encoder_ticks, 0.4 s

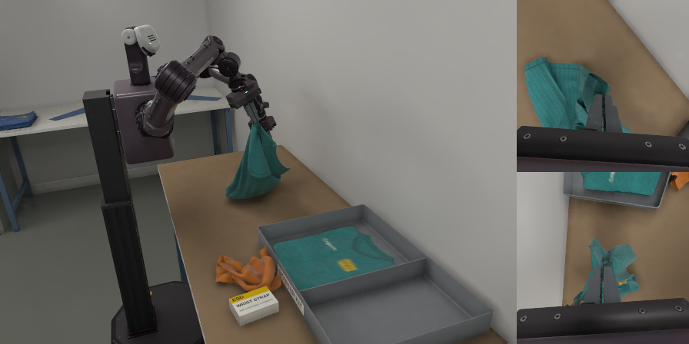R joints 165 56 -124 127 -84 30 48, 414 -242 1228, 37 0 -93, -90 -27 -36, 2. L joints 108 19 -107 92 -73 -3 24, 562 47 1019, 34 0 -94, 61 -76 22, 2. Torso joints 755. Base. Camera 13 -1600 1645, 26 88 -40, 95 -30 -5
3927,2684,642,3489,1092,2385,2595,2,3276,2264,831,3100,1222,2018,2320,2,755,0,0,2048

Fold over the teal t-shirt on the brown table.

3929,2683,643,3488,1091,2387,2595,5,3278,2262,832,3100,1220,2020,2322,2,796,0,0,2048
